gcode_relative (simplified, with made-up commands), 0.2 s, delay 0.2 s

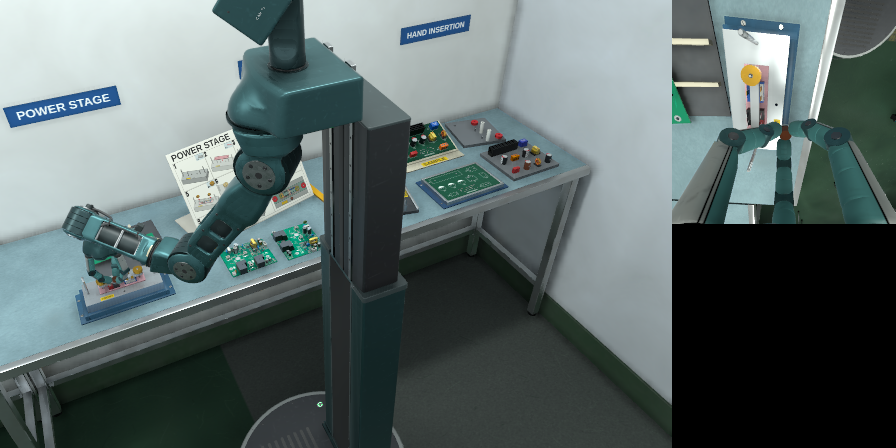R 411 -348 118, 1 0 -100, 39 92 0, 11, tips 0 -12 152, 13 8 152, -13 7 152. Base. Camera 350 872 1145, -33 -71 -62, -90 43 -1

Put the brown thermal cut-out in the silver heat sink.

G91 G1 X-3.7 Y-5.2 Z-13.5 A-0.3 B0.4 C-10.4 S0.0
M100 (index) 0.0 0.0 -0.9
